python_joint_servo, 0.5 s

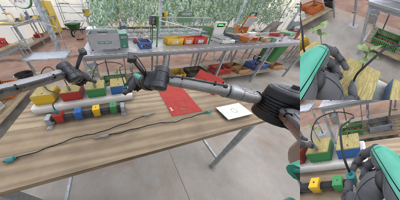R joints 79 50 -77 115 41 -52 111, 556 -35 1057, 23 69 -69, 95 -31 1, 5, tips 18 33 106, 19 60 108, 7 45 63, -10 43 56, -22 42 51. L joints 94 28 -99 67 46 -48 121, 752 128 1018, 47 -47 -75, -70 -71 0, 17, tips 17 -25 106, 17 -69 108, 6 -43 74, -10 -40 65, -22 -40 58. Torso joints 285. Base. Head -16 35. Camera 121 -25 1350, 73 -23 -64, -28 -96 2
right.servo_j([1.387, 0.875, -1.350, 2.014, 0.713, -0.913, 1.934])
right.gripper.move(0.005)
right.move_thumb(0.018, 0.033, 0.106)
right.move_index(0.019, 0.060, 0.108)
right.move_middle(0.007, 0.045, 0.063)
right.move_ring(-0.010, 0.043, 0.056)
right.move_little(-0.022, 0.042, 0.051)
left.servo_j([1.647, 0.488, -1.720, 1.165, 0.808, -0.836, 2.103])
left.gripper.move(0.017)
left.move_thumb(0.017, -0.025, 0.106)
left.move_index(0.017, -0.069, 0.108)
left.move_middle(0.006, -0.043, 0.074)
left.move_ring(-0.010, -0.040, 0.065)
left.move_little(-0.022, -0.040, 0.058)
torso.move(0.285)
base.move(0.000, 0.000, 0.000)
head.move(-0.283, 0.612)

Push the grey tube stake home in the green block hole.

right.servo_j([1.415, 0.789, -1.446, 1.733, 0.994, -0.620, 1.538])
right.gripper.move(0.000)
right.move_thumb(0.019, 0.046, 0.098)
right.move_index(0.022, 0.044, 0.097)
right.move_ring(-0.010, 0.044, 0.055)
right.move_little(-0.021, 0.042, 0.051)
left.servo_j([1.753, 0.703, -1.708, 1.388, 1.029, -0.781, 1.761])
left.move_thumb(0.017, -0.024, 0.106)
left.move_index(0.017, -0.069, 0.107)
left.move_middle(0.006, -0.044, 0.074)
left.move_little(-0.021, -0.039, 0.060)
